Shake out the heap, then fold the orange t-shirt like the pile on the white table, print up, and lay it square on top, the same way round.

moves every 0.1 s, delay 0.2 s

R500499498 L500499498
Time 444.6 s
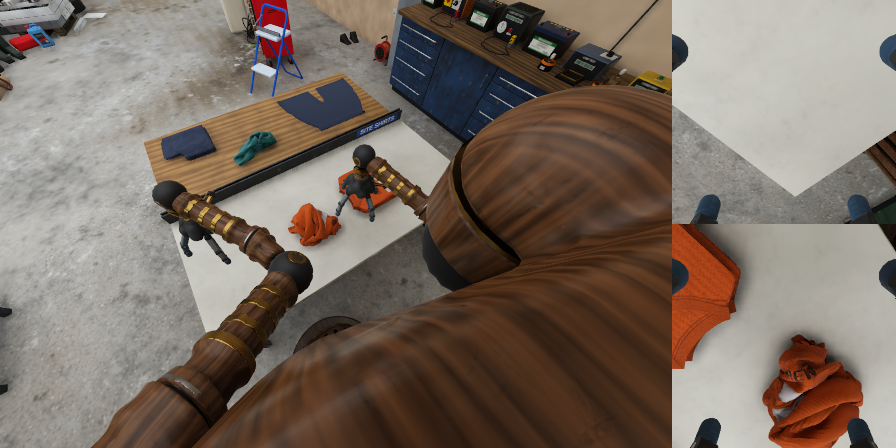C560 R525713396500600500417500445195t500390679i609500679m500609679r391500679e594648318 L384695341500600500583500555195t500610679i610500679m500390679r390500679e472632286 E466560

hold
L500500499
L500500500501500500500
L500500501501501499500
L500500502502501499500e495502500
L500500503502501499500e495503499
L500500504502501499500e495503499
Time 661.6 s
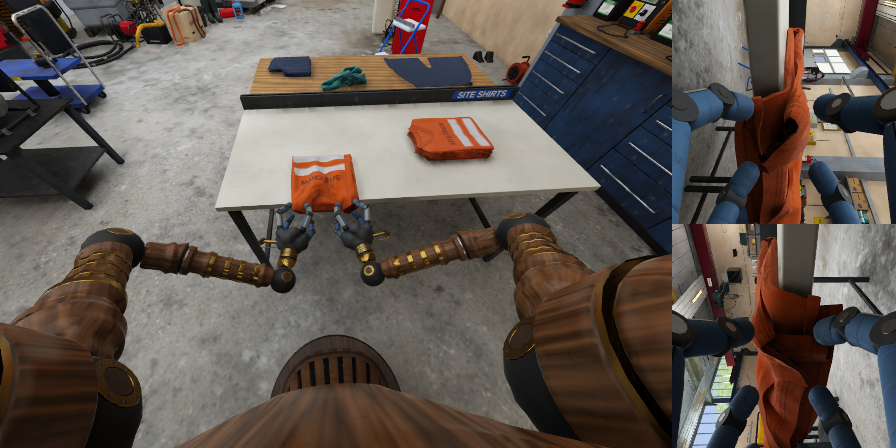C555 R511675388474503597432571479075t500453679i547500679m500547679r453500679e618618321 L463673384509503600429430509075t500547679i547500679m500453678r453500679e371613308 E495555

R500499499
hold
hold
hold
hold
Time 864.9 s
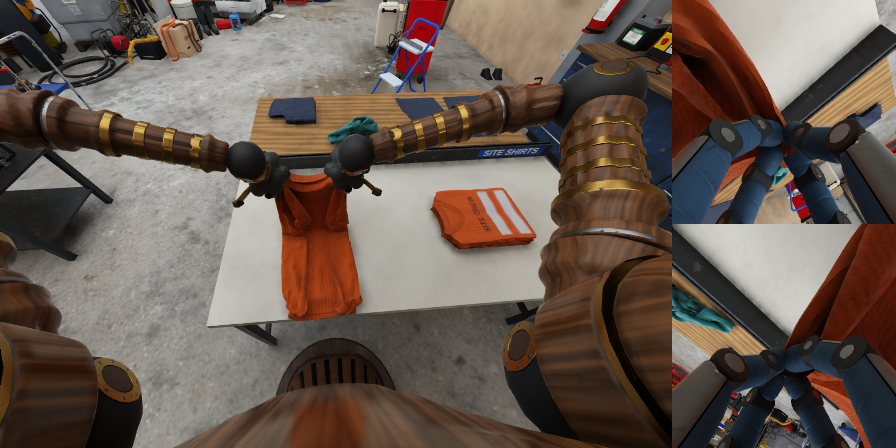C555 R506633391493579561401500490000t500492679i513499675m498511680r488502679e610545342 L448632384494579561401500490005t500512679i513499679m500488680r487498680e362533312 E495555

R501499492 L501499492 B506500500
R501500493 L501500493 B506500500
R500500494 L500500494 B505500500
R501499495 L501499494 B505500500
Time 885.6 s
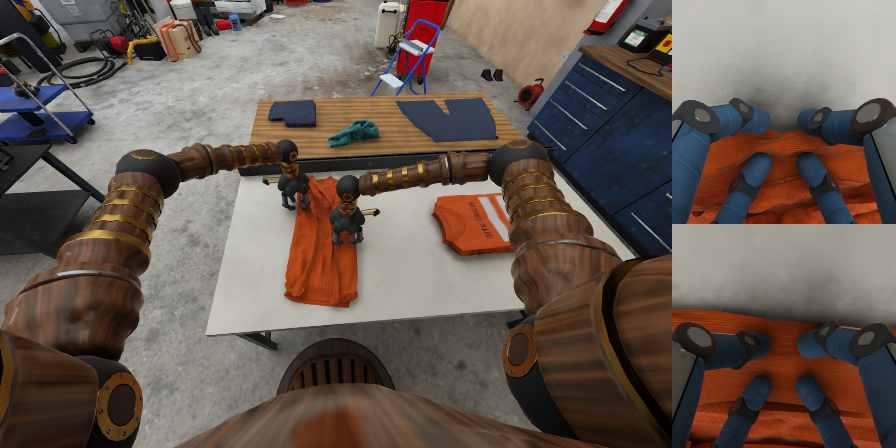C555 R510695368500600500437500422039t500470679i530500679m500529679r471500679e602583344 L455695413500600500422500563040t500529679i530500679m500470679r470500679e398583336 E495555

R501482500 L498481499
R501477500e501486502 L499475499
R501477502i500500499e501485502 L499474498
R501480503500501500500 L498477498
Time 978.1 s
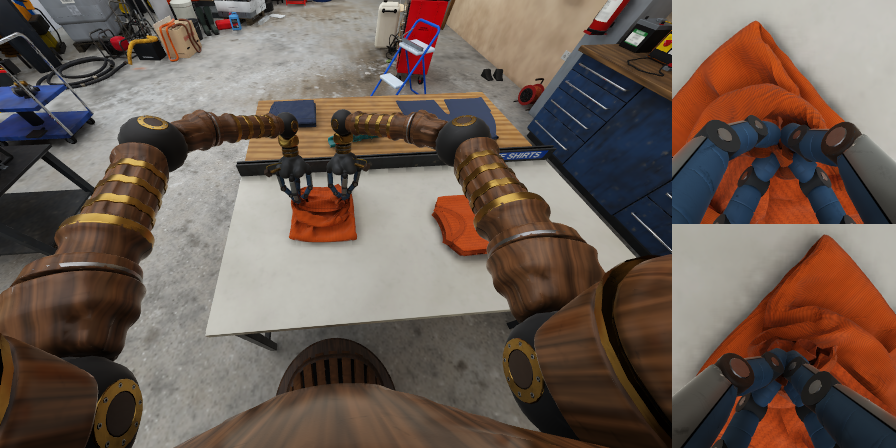C555 R509669403504594465400503496005t500493680i506504682m494518679r483500675e577571353 L460669399504594466400502496005t500509679i514497679m499485676r484499675e403562340 E495555

R501469472e517480497 L502469471
R501470470 L502469470
R502470468499500500500 L502470468
R502472468e515483495 L501472467e485478490
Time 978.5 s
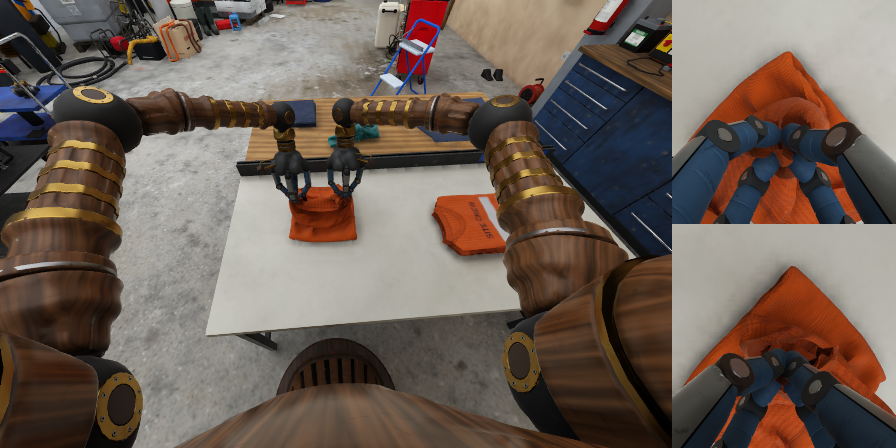C555 R510655391504594467400502496005t500493680i506504682m494518679r483500675e588560351 L461655387503594467400502496005t500509679i514497679m499485676r484499675e393548335 E495555

R501475467e514485495 L501476466
R501480466e513489495 L501481467
R502487467e512492495 L502487467
R502493466e512496495 L502492466
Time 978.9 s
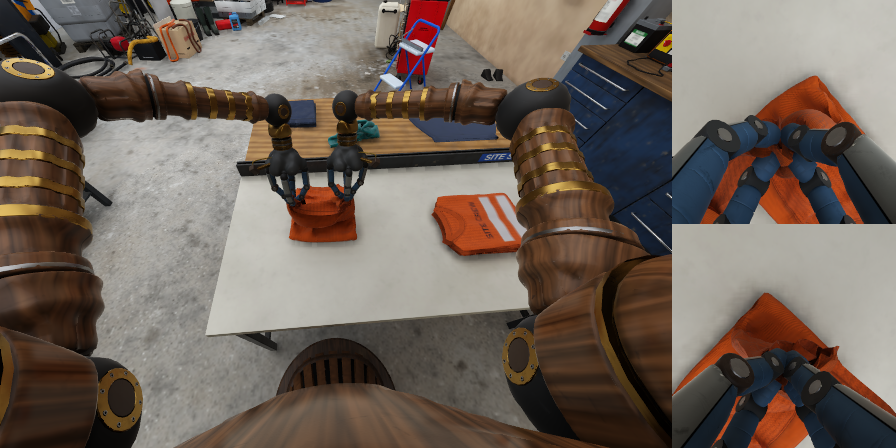C555 R510645378504594467400503496005t500493680i506504682m494518679r483500675e596553348 L461645373503594467400502496005t500509679i514497679m499485676r484499675e386538330 E495555

R502497464e512497495 L503498464
R502502462e510500496 L502502462
R503504460e510502496 L502504459
R502505460e510503496 L502505460
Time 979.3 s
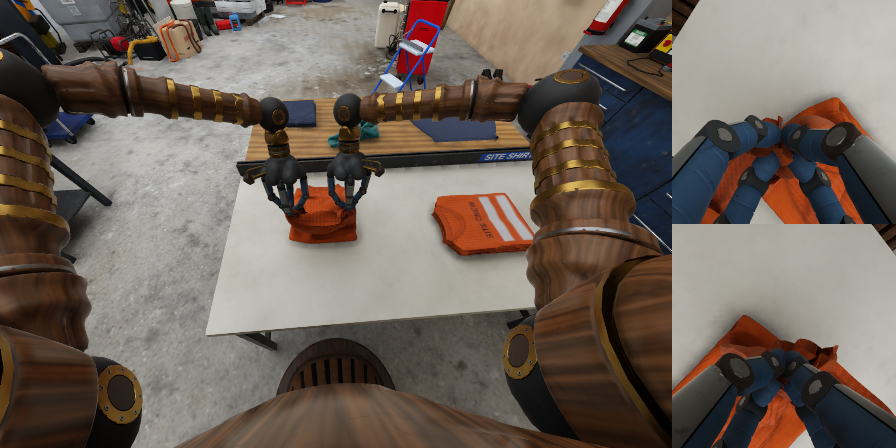C555 R511642363504594467400502496005t500493680i506504682m494518679r483500675e602550346 L462643358503594467400502496005t500509679i514497679m499485676r484499675e381533326 E495555

R502505463e507502497 L503505464
R502504470 L502504470
R502503479 L501503479
hold
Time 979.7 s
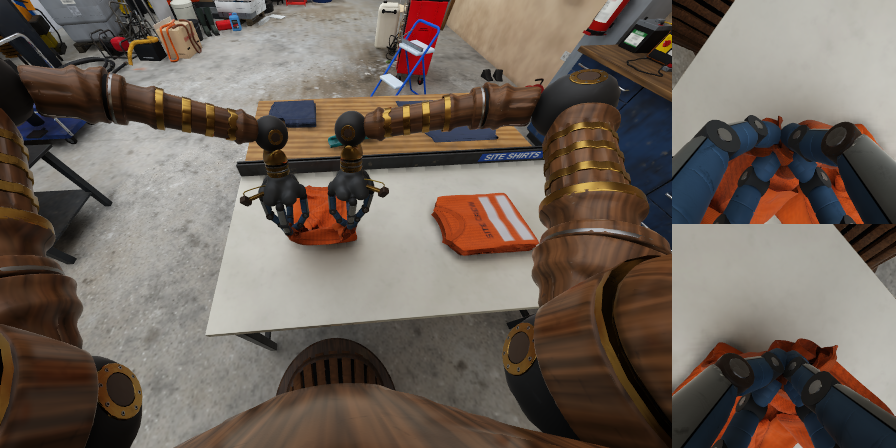C555 R512645347504594467400503496005t500493680i506504682m494518679r483500675e606550344 L463645342503594467400502496005t500509679i514497679m499485676r484499675e377531323 E495555

R500497503 L500497503
R499494515 L499494514
R498492524 L498492525e506503505
R498490532e489498505 L498490532e509503507
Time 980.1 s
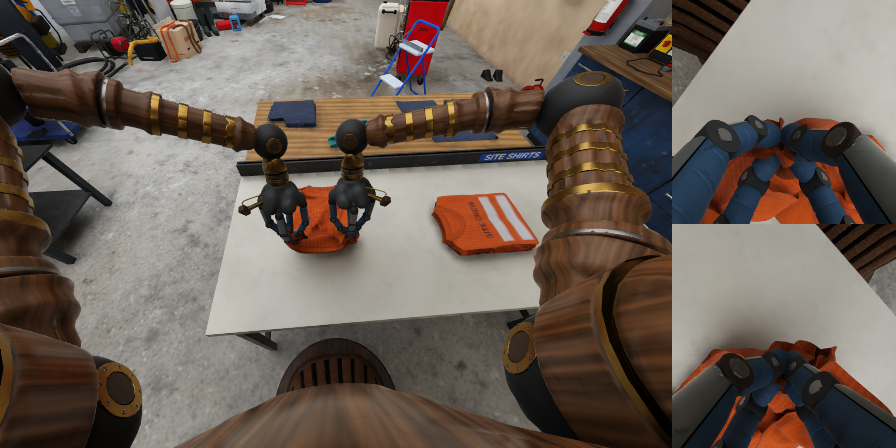C555 R512645345504594466400502496005t500493680i506504682m494518679r483500675e607550344 L463645340504594466400502496005t500509679i514497679m499485676r484499675e377532323 E495555

R498489537e487498506 L498489536e511506509
R498491538e485501507 L498491538e512508510
R498493538e484503507 L498493538e513509511
R498497537e482505508 L498497537e515511512
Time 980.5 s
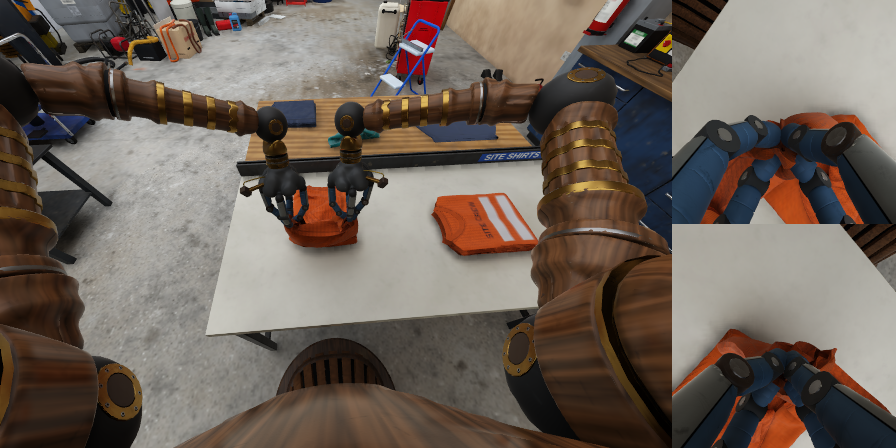C555 R511641360504594466400502496005t500493680i506504682m494518679r483500675e602549346 L462641355504594466400502496005t500509679i514497679m499485676r484499675e381533326 E495555

R498503536e480509508 L498503536e516516514
R498510537e478513509 L498510537e518521515
R497516539e475516510 L498516539e521524516
R498521539e473520510 L498521539e524527517
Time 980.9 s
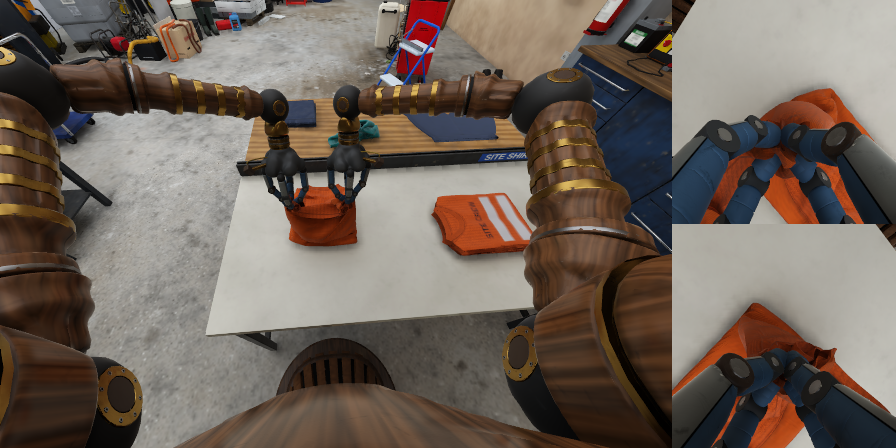C555 R511640374504594465400502496005t500493680i506504682m494518679r483500675e597551348 L461641370504594465400503496005t500509679i514497679m499485676r484499675e385537329 E495555

R498523538e471522509 L498524538e525529516
R499525535e470522508 L498525535e527531516
R499525531e470522507 L499525531e527528513
R499524527e471520505 L499524527
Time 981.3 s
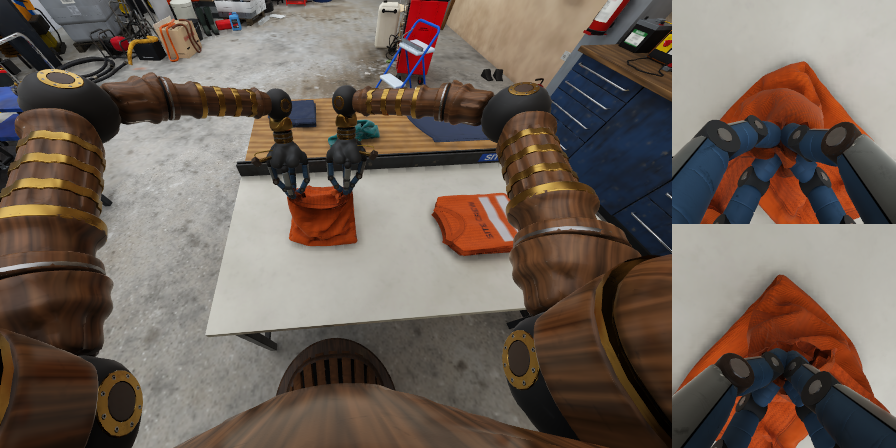C555 R510649392503594465400502496005t500493680i506504682m494518679r483500675e586559352 L461649387504594465400503496005t500509679i514497679m499485676r484499675e394547335 E495555

R499523523 L499523523
R499523520 L499522520502500501500
R499523519503500500500 L499523519503500501500
R499524518 L500524518
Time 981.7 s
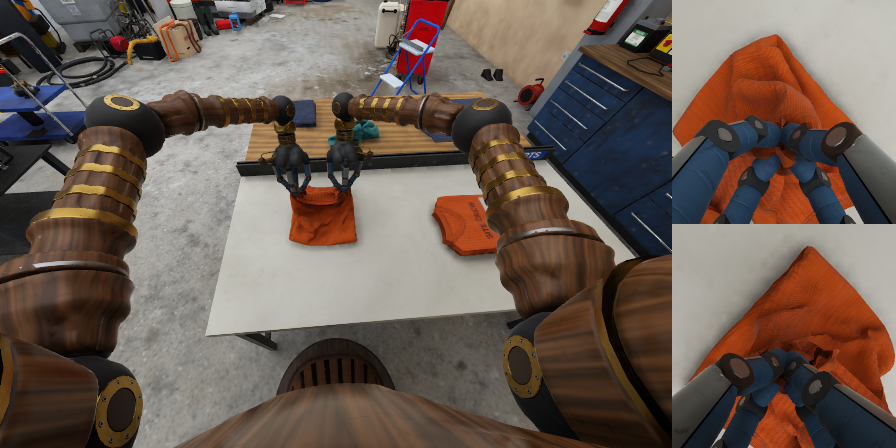C555 R509662406503594465400502496005t500493680i506504682m494518679r483500675e573569354 L460662401504594465400503496005t500509679i514497679m499485676r484499675e407561341 E495555

R500524516 L500525516502500500500
R500525514502500500500 L500525514502500500500
R500526513 L500525513
R500526510503500499500 L500526510502500501500e531525501
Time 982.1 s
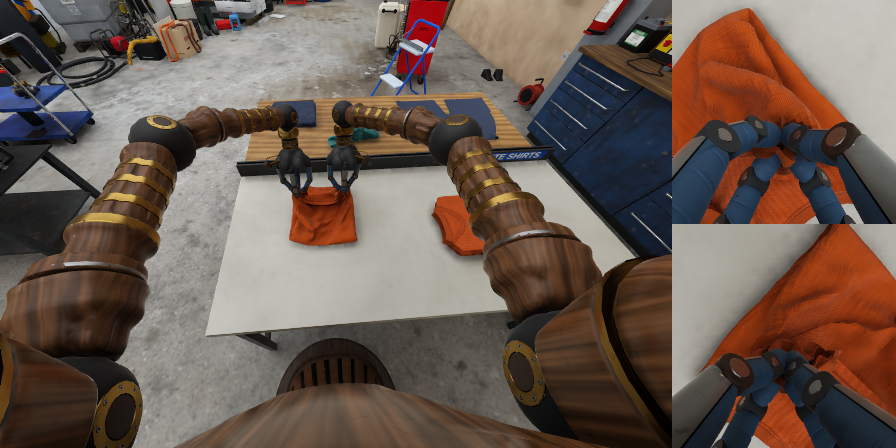C555 R509672414503594466400502496005t500493680i506504682m494518679r483500675e563578354 L460673409504594467400502496005t500509679i514497679m499485676r484499675e416572343 E495555

R500526507 L500527507503500501500e528524501
R500520504 L501520504
hold
R500500498 L500500498
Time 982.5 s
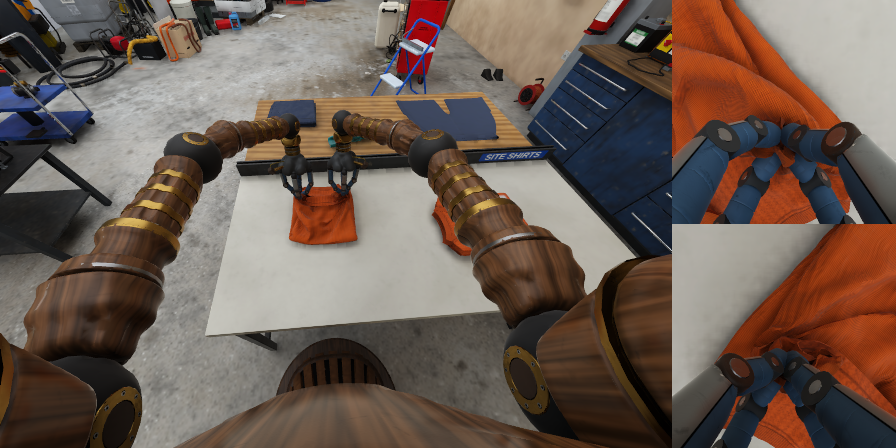C555 R509682419503595468400502496005t500493680i506504682m494518679r483500675e555584353 L460683414503595468400502496005t500509679i514497679m499485676r484499675e424578343 E495555

hold
R500499497501499500500 L500499498
hold
hold
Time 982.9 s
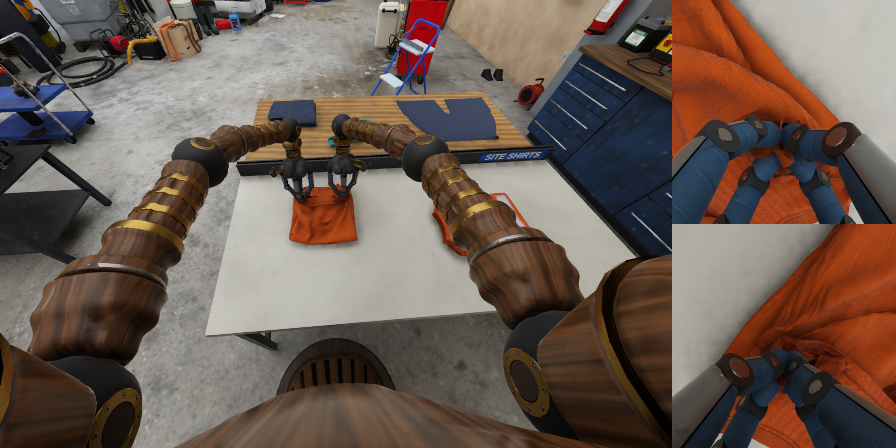C555 R509685420504595469400503496005t500493680i506504682m494518679r483500675e554585353 L460685415503595469400502496005t500509679i514497679m499485676r484499675e425580343 E495555

hold
hold
R500498496 L500498496
hold
hold
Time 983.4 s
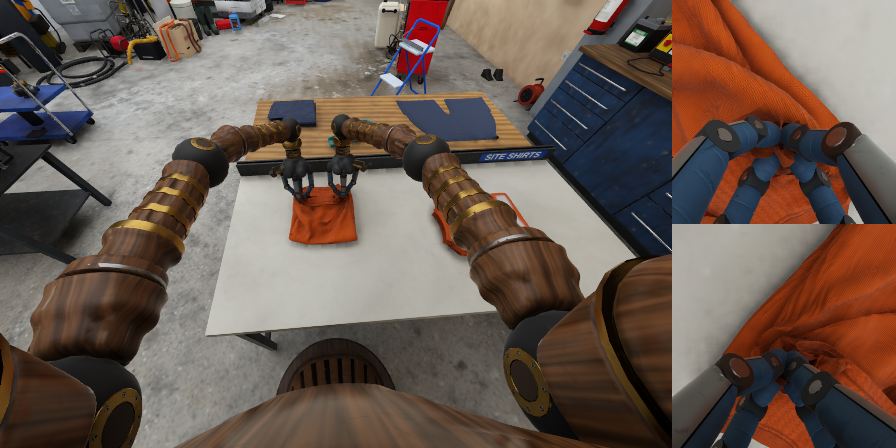C555 R509685419504595469400503495005t500493680i506504682m494518679r483500675e554585353 L460685415503595469400502496005t500509679i514497679m499485676r484499675e425580343 E495555

L500498498
hold
L500499498
R500501499501500501500 L500501499501500500500
R500504500502500501500 L500504500502500500500
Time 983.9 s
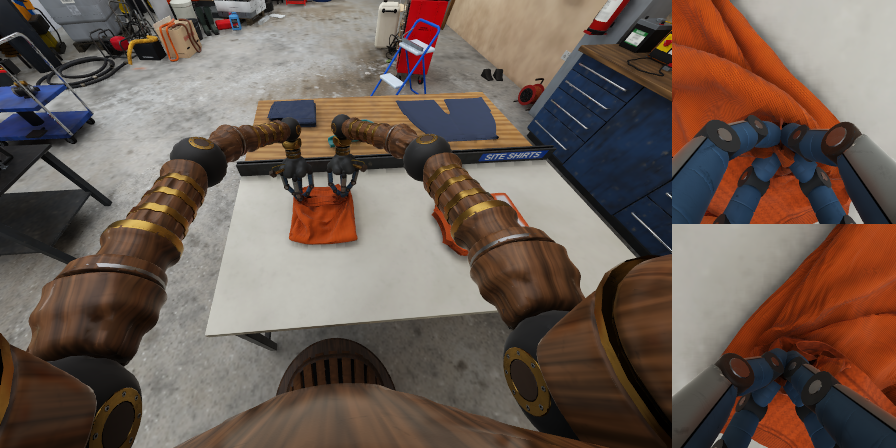C555 R509685419504595469400503495005t500493680i506504682m494518679r483500675e554585353 L460685414503595469400502496005t500509679i514497679m499485676r484499675e425580343 E495555

R501504500502500500500e490503498 L500504500502500500500
R500503501502500500500i450496460m506458467e489502498 L500503501502500500500i457503465
R500500503503500500500t500521484i461496471m506467476r527500482e490503499 L499500502503500500500t500479484i467503475m501527481r525501483
R500499503503500500500t500500495i490496489m506488491r508500495e491503499 L499499503503500500500t500499494i490503491m501508494r507501496
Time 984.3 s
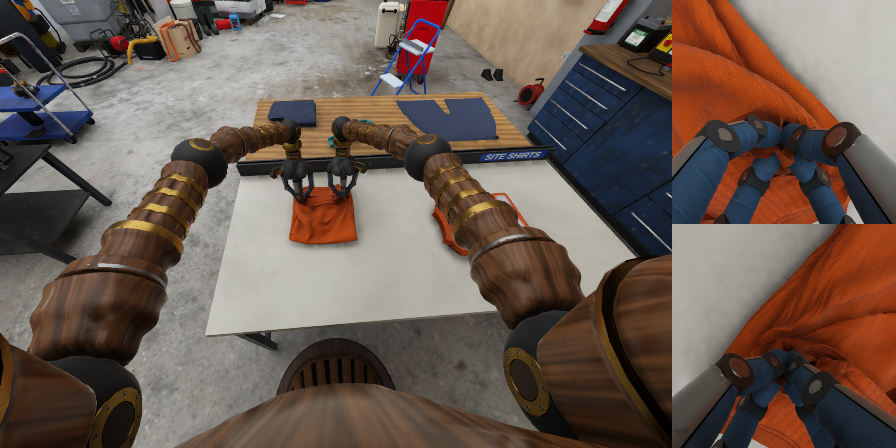C555 R509687420503596472400502495005t500493680i506504682m494518679r483500675e555585353 L460687416503596472400502496005t500509679i514497679m499485676r484499675e424581343 E495555

R500497504503500501500t500483498i517496496m506507499r492500502 L500497504503500500500t500516500i510503499m501491502r491501503
R500497504t500481499i522498497m506511501r489501504 L501498504t500517500i514502500m501487503r488499504
R501497503502501500500t500482500i524499498m504514503r487501505 L500497503502500501500t500516502i515501502m501485505r486499505
R500497501503500500500t500496501i510500501m501504503r497500503 L500497501503500501500t500504501i506500502m500494503r495499503
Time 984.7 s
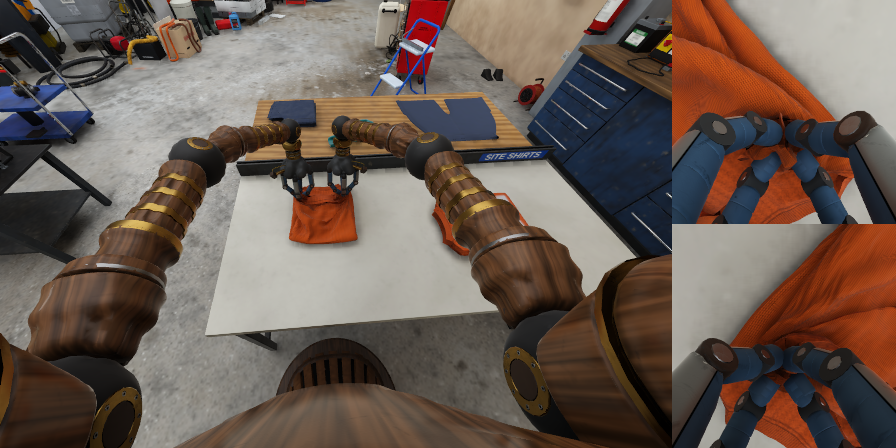C555 R508687423503597475400502496023t500479678i517500678m500521677r478500677e555584353 L459687419503597475400502496024t500523678i520500677m500479677r478500677e424580343 E495555

R500492500504500501500t500497501i505500501m500504501r497500501 L499492500504500500500t500503501i504500501m500496501r496500501
R501487498504500501500m499502500 L500487498504500500500t500501500
R500482497505500501500t500498500r498500499 L500481498505500501500e490482500
R500478497505500500500 L500478497505500501500
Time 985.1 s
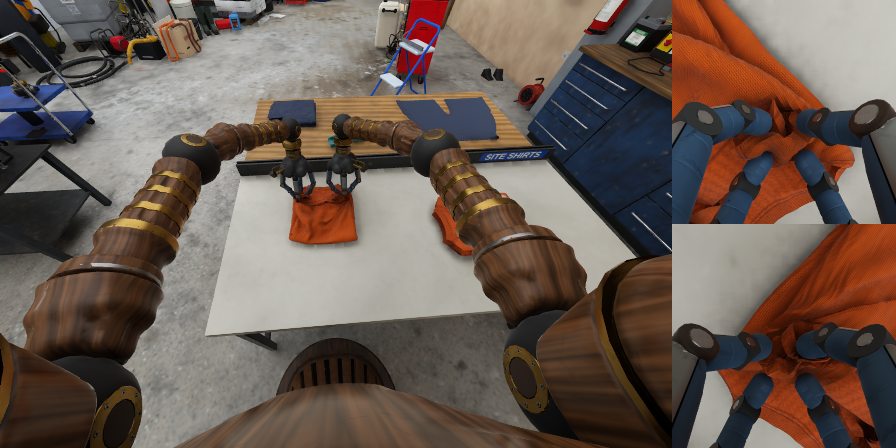C555 R508684424502598480400501496038t500471679i529500679m500529679r472500680e561581353 L459684419502598480400501496039t500529679i529500679m500471679r471500679e420576343 E495555

R501477498504500500500 L500477497505500500500
R500479497504500501500 L500480497504500500500
R503483497504500501500 L497483497504500500500
R506486495504500501500e515489499 L496486494504500500500
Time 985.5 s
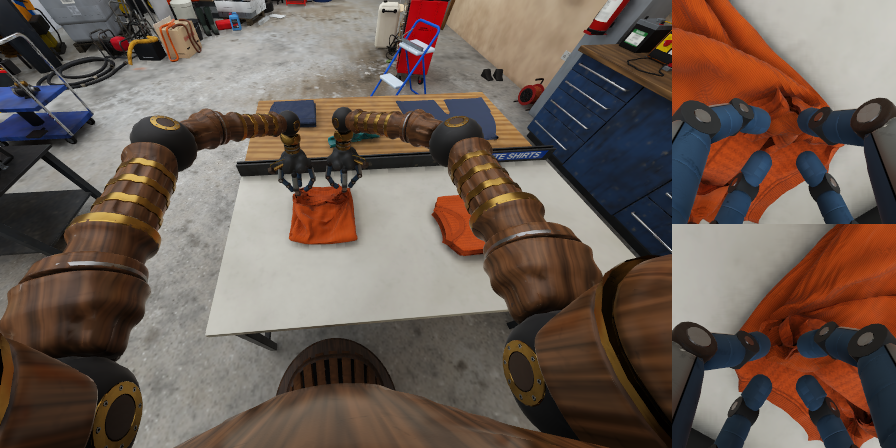C555 R508675424502599487400501496040t500470679i530500679m500530679r471500679e570574354 L459676419501599488400500496040t500530679i530500679m500470679r470500679e412566342 E495555

R512488492504500501500e519489499 L491487490504500500500
R517488489504500501500e525489497 L488488485503500500500
R522490485503500501500e529490494 L483489481503500500500e477484491
R526491483503500501500 L480491478504500500500e473484489
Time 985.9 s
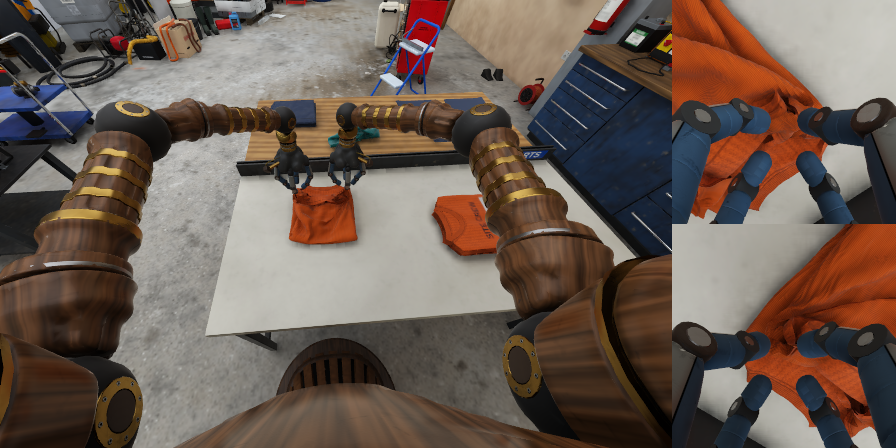C555 R513670421501600494400501496040t500470679i530500679m500530679r471500679e581567353 L456670416501600494400500496040t500530679i530500679m500470679r470500679e402558339 E495555

R529493482504500501500 L477492477504500500500e472484487
R529494482504500500500 L477494476503500500500e474485486
R519496488 L485496484502500500500e485493492
R507498495
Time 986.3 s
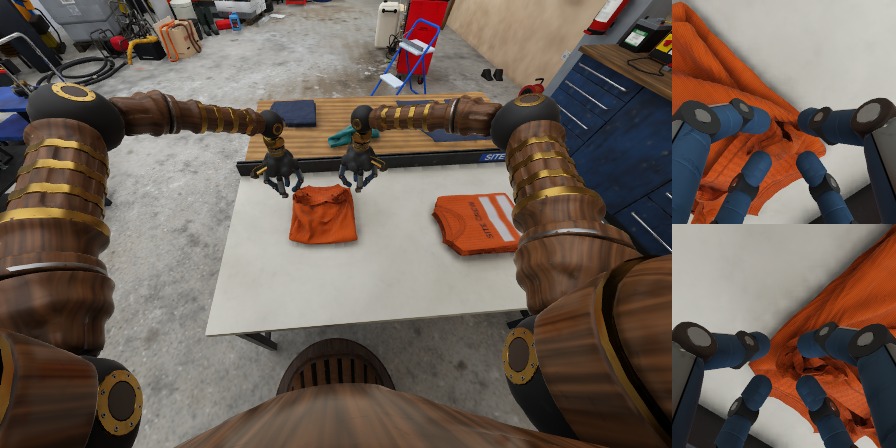C555 R525667414500600500400500496040t500470679i530500679m500530679r471500679e598560348 L446667407500600500400500496040t500530679i530500679m500470679r470500679e388548333 E495555

L499500500
L500500500
hold
hold
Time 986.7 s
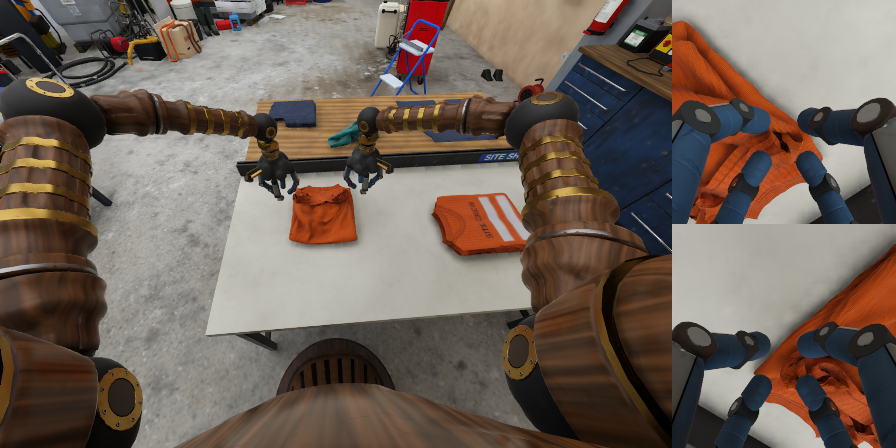C555 R527667414500600500400500496040t500470679i530500679m500530679r471500679e600560347 L445667405500600500400500496040t500530679i530500679m500470679r470500679e387548332 E495555

R500498498
L500498499
hold
hold
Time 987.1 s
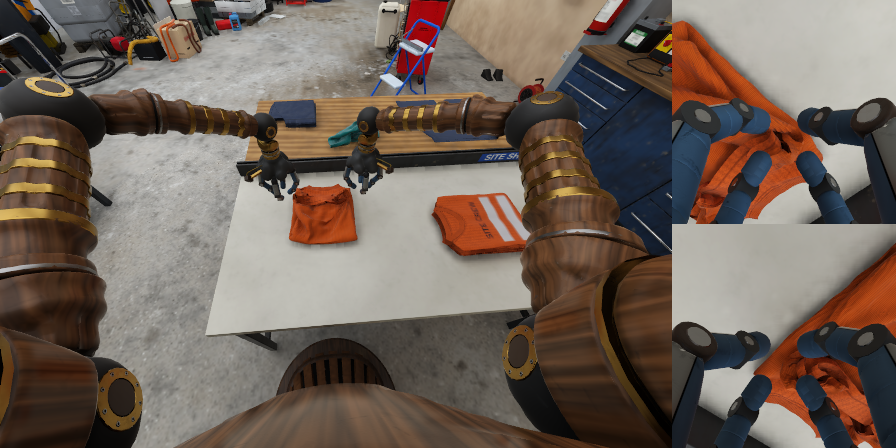C555 R527667414500600500400500496040t500470679i530500679m500530679r471500679e600560347 L445667405500600500400500496040t500530679i530500679m500470679r470500679e387547332 E495555

hold
hold
R495497495500498500500t500495500i505500500m500505500r495500500 L496498492
R491496492500496500500t500490500i511500500m500511500r489500500 L492497486
R489496491500495500500t500485500i515500500m500515500r484500500 L490496484500499500500
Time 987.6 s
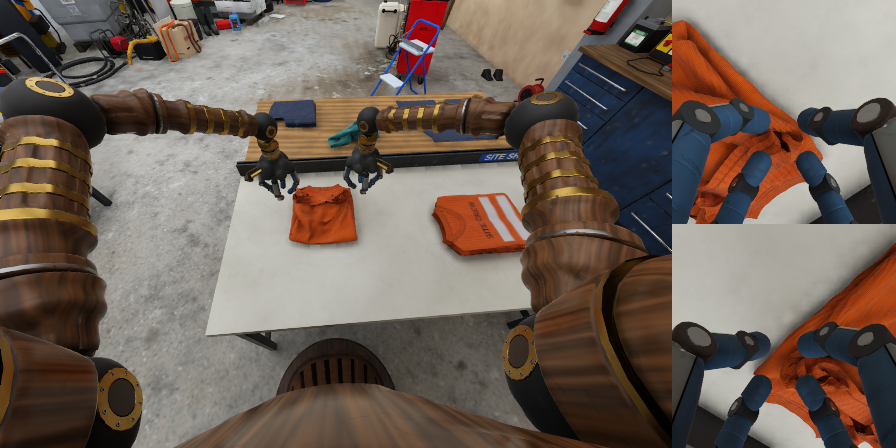C555 R527667413500600500400500496040t500470679i530500679m500530679r471500679e600560347 L445667405500600500400500496040t500530679i530500679m500470679r470500679e386547331 E495555

R489496491500495500500t500484500i517500500m500517500r482500500 L490496484
R489497491500495500500t500483500i518500500m500518500r482500500 L491496484
R490498491500495500500t500483500i518500500m500518500r482500500 L491496485500499500500e493495495
R490498491500495500500t500483500i518500500m500518500r482500500 L492497485e494494495
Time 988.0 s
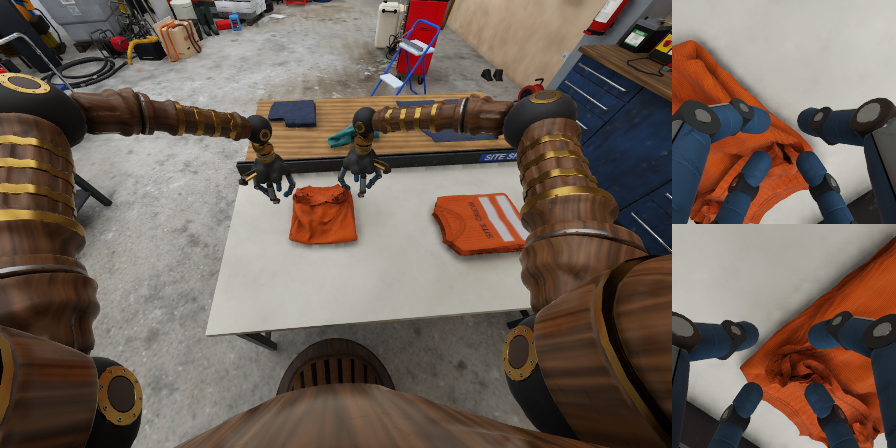C555 R522666410500600500401500488075t500452679i547500679m500547679r453500679e598559348 L441666399500600500400500495040t500530679i530500679m500470679r470500679e380544328 E495555

R491497492500495500500t500483500i518500500m500518500r482500500 L492497484
R491498492500495500500t500483500i519500500m500519500r482500500 L491496484
R490498492500495500500t500483500i519500500m500519500r482500500 L491496484500499500500
R490498492500495500500t500483500i518500500m500518500r482500500e493500502 L491496484
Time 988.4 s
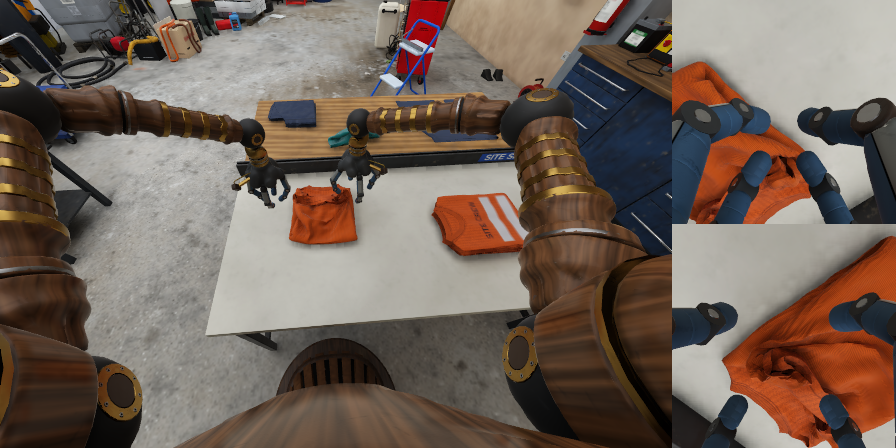C555 R517665407500600500402500480120t500429679i569500679m500569679r431500679e597559348 L437665392500600500400500495040t500530679i530500679m500470679r470500679e376540324 E495555

R491499492500495501500t500482500i518500500m500518500r482500500e494500502 L491496485
R491499492500495500500t500485500i516500500m500516500r484500500 L491496485
R491499492500495500500t500490499m500510499 L492497484499499500500
R492499492500495500500 L491497484
